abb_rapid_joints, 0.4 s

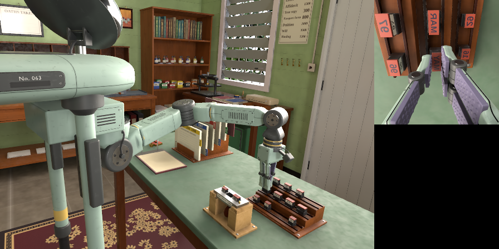R joints -11 101 86 89 79 94 23, 681 -314 78, 0 0 -100, -98 20 0, 12. Torso joints 578. Base. Camera -141 -730 534, 67 69 -27, 73 -69 4
MoveAbsJ [-10.8,101.4,85.9,89.1,78.8,94.3,22.5], vmax, fine, tool0;
g_MoveTo 12.3;
Set_torso [577.8];
Set_base [0.0,0.0,0.0];

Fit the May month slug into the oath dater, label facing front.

MoveAbsJ [-13.5,106.4,79.9,97.2,72.5,97.5,15.2], vmax, fine, tool0;
g_MoveTo 0.5;
Set_base [0.0,-0.1,0.0];
